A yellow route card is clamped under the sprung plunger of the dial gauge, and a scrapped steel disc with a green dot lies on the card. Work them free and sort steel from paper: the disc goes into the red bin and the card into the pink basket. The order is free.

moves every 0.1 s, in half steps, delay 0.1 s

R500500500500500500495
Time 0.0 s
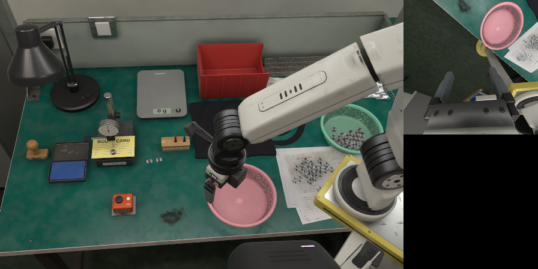C555 R515684341500600500563500578068

R496506502499502504500
R492514504500508510492
R484524508500514517500
R476532513498518523495
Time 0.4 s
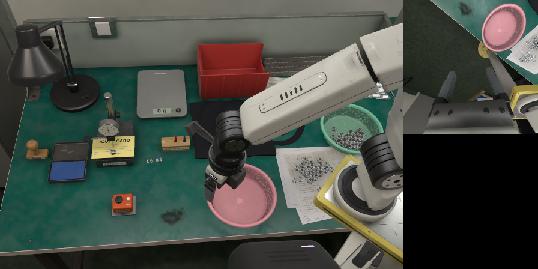C555 R513687342493600500567505574058

R470538518499520529500
R465540522498520530495
R464542526497520532500
R464542531497520532495
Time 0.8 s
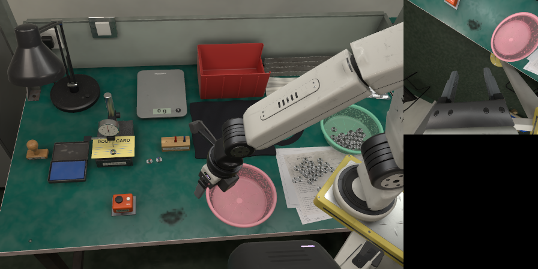C555 R506695346472596501574521564048

R460544533496520534500
R456546538494518533494
R457548543494518533500
R456548545492516531500
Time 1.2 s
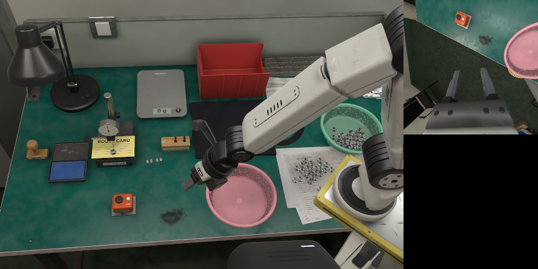C555 R498705354451587503575540552037

R455552549490514532495
R451560556487514532500
R450564563487514532495
R451566566487514532500
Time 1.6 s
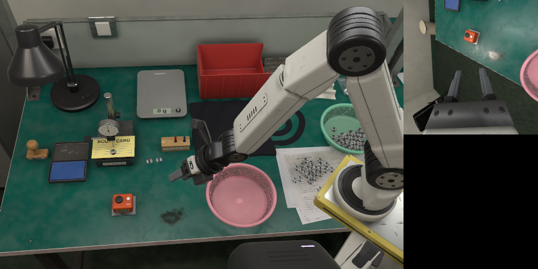C555 R488717365433574502569560541027

R453562567485516531495
R455556566485516531500
R459550564485516531495
R460544563485518531500
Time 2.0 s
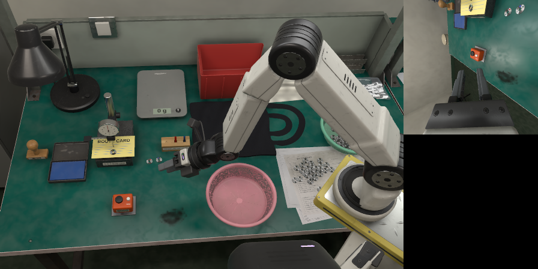C555 R478729378419558503557578526017

R462538564484518530493
R465534563485516531500
R468532563484516533500
R468532563484516533500
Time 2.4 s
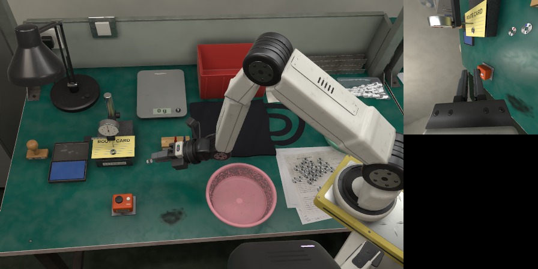C555 R471736392408539508540591510010

R469532561487516532500
R471536555490514532500
R475538546492510529500
R480538532494506523500
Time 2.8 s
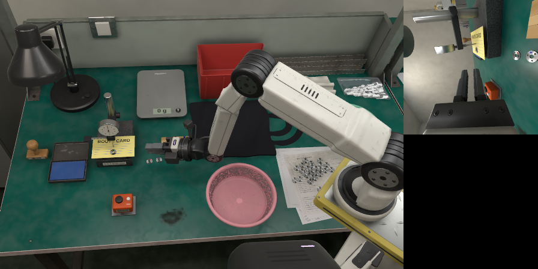C555 R465744403403519514519598499010

R486532517497504515500
R492518504
R497506500
hold
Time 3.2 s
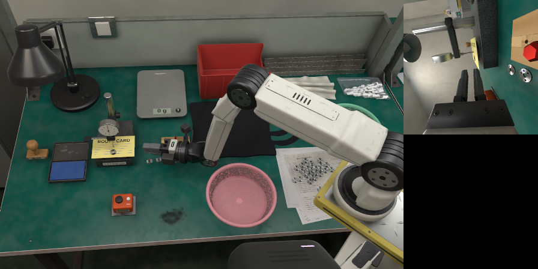C555 R463748405402512516512599498010

R500500500
hold
R494504501500500503500
R492510501503500507500
R486516502502500511500
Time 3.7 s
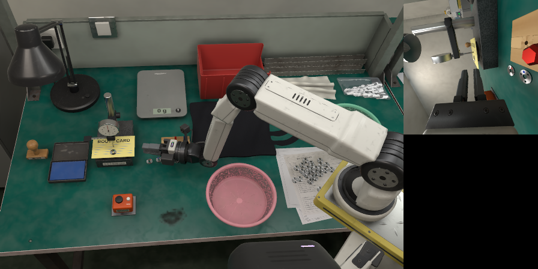C555 R462749405402510516510599498010

R483518503502500514500
R483516503502500514500
R486514502502500511500
R484510501
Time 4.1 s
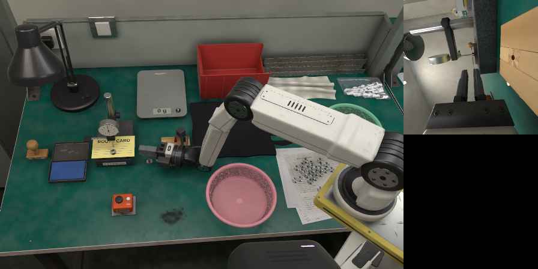C555 R458752406401501516501600500010

R482504502
R482500502
R486500500
R488496499
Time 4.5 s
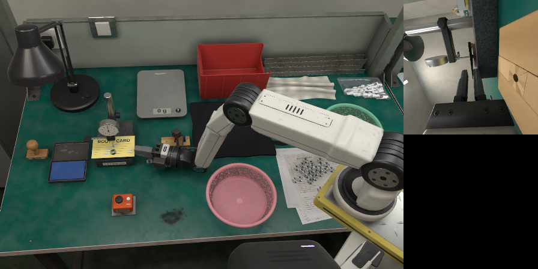C555 R455753406401500516500600500010

R491492499
R488490499
R483492496
R473494493
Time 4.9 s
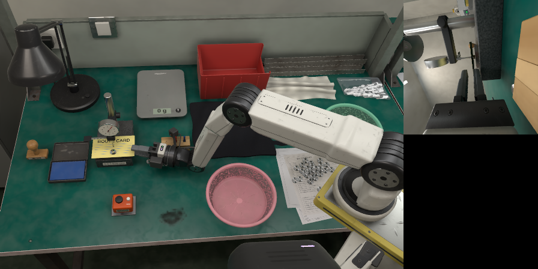C555 R452751406401500516500600500010

R465496490
R466498493
R467496494
R477500498
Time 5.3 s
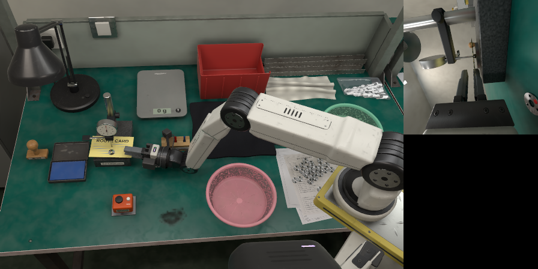C555 R446751404401500516500600500010

R493506500
R500506500
hold
hold
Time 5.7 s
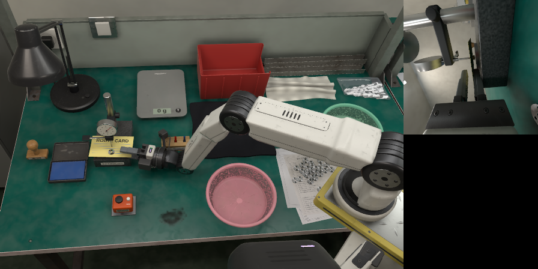C555 R445752404401500516500600500010

R500500500500500500490
hold
hold
hold
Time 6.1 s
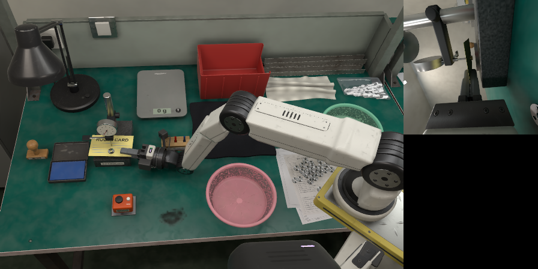C555 R445752404401500516500600500000

hold
hold
R501500498
R502500494
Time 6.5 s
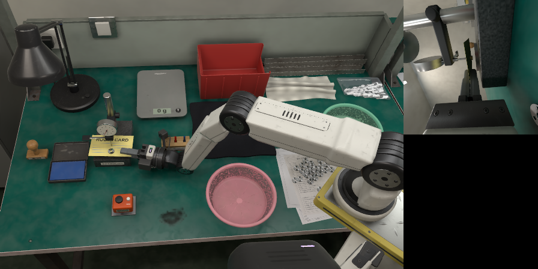C555 R445752404401500516500600500000

R503500492500498500500
R506500492500484500500
R509502494500472500500
R506504492500490500500
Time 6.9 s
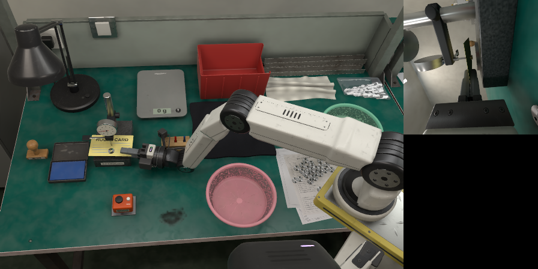C555 R446751404400500508500600500000

R500504486500518500500
R497502480500534500500
R495500479500534500500
R502502487500508500500
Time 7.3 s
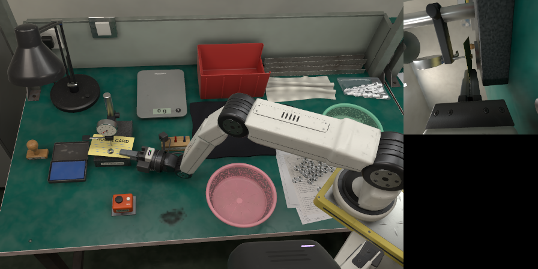C555 R445752402404500526500600500000

R509502494500476500500
R514502498500458500500
R516502499500460500500
R509504491500488500500
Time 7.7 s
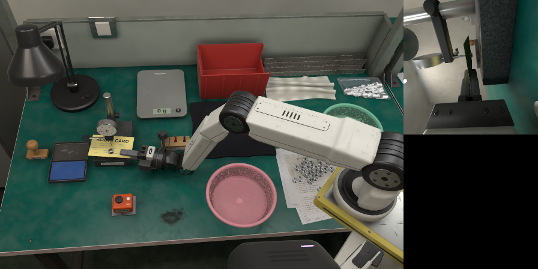C555 R446751403400500508500600500000

R500504486500518500500
R495504479500536500500
R494502481500534500500
R502502487500506500500
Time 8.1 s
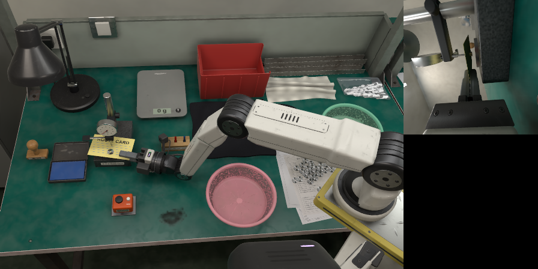C555 R444752401404500526500600500000

R512502494500476500500
R517502497500460500500
R518502498500462500500
R510504493500488500500
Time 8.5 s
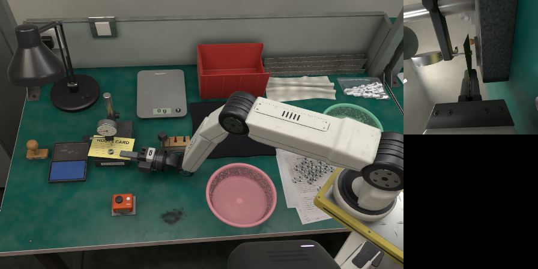C555 R446751401400500508500600500000

R500504486500518500500
R492502480500536500500
R492502480500534500500
R502502487500506500500
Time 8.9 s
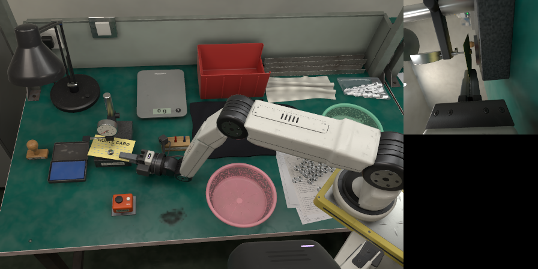C555 R444752400404500526500600500000

R512502494500476500500
R518502498500460500500
R518502498500462500500
R510504493500488500500
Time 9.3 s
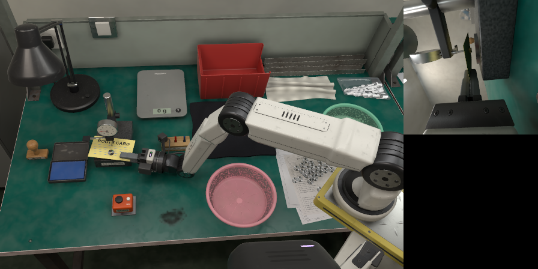C555 R446751400400500508500600500000

R499504484500518500500
R492504480500536500500
R492502480500534500500
R502502487500508500500
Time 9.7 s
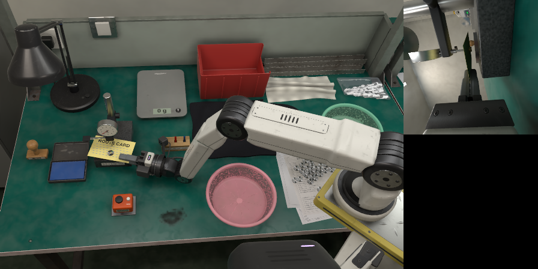C555 R444752398403500526500600500000

R512502494500478500500
R520502497500460500500
R520502499500462500500
R510502493500488500500
